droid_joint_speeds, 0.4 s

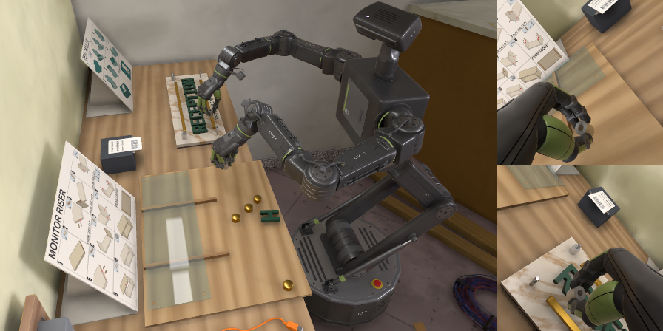R joints 85 61 -79 97 78 -61 18, 552 -288 93, 0 0 -100, 94 34 0, 12, tips 15 33 124, 24 59 125, 6 61 125, -10 43 56, -22 42 51. L joints 83 23 -76 97 49 -89 70, 550 40 98, 0 0 -100, -100 -1 0, 11, tips 15 -33 124, 24 -59 125, 6 -59 125, -10 -43 55, -22 -42 50. Torso joints 330. Base. Camera 707 1080 984, -17 -74 -65, -98 21 1

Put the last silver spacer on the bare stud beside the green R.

[0.00, 0.00, 0.00, 0.00, 0.00, 0.00, 0.00, 1.00, 0.000, 0.000, 0.000, 0.000, 0.000, 0.000, 0.000, 0.000, 0.000, 0.000, 0.000, 0.000, 0.000, 0.000, 0.000, 0.00, 0.00, 0.00, 0.00, 0.00, 0.00, 0.00, 1.00, 0.000, 0.000, 0.000, 0.000, 0.000, 0.000, 0.000, 0.000, 0.000, 0.000, 0.000, 0.000, 0.000, 0.000, 0.000, 0.000, 0.000, -0.265, 0.003]
